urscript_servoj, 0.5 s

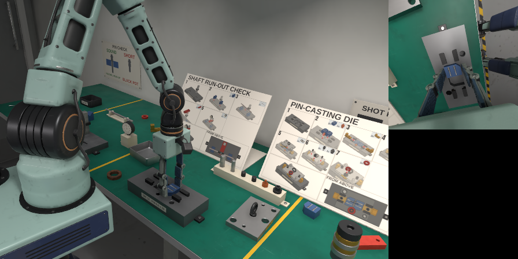R joints -39 29 -38 138 44 25 45, 350 20 62, 0 0 -100, -99 -13 0, 50. Torso joints 370. Base. Camera -117 -577 601, 62 67 -42, 75 -66 5
servoj([-0.6761, 0.5020, -0.6699, 2.4041, 0.7667, 0.4396, 0.7908])
rq_move(163)
set_torso([0.370])
set_base([0.000, 0.000, 0.0000])

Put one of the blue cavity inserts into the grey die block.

servoj([-0.7512, 0.4555, -0.7551, 2.4013, 0.6815, 0.4914, 0.8670])
rq_move(164)
set_base([0.000, 0.000, 0.0001])
